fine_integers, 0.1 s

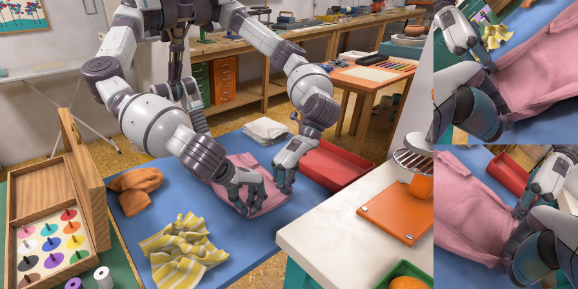R 871 -263 36, 11 1 -99, 4 100 2, 0, tips 21 54 151, 29 71 155, 6 66 152. L 870 -100 33, 10 0 -99, -3 100 0, 0, tips 22 -53 151, 25 -72 155, 6 -65 153. Base. Camera 1302 -621 585, -73 46 -51, 55 83 -5
87113,-26328,3555,695,30293,240,0,2124,5351,15065,2920,7122,15462,573,6649,15232,86989,-9967,3312,-502,30399,19,0,2234,-5276,15137,2498,-7182,15479,620,-6493,15254,0,0,0

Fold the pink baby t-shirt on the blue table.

87864,-26327,3250,695,30551,90,0,2527,7988,13824,2885,4747,14441,696,5937,14896,87836,-9747,3008,-506,30660,16,0,2581,-8215,13716,2865,-4663,14456,679,-5787,14915,2,-1,0
